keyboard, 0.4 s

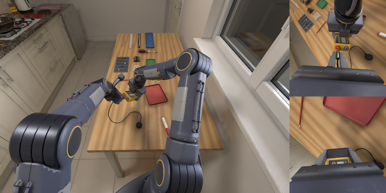R -70 653 624, -27 94 21, 67 34 -66, 65. L -137 562 534, 19 79 58, 66 34 -67, 12. Camera 750, 0 73 68, 100 0 0

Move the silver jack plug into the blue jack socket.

R> x10 L> a2 r5 s5 x11
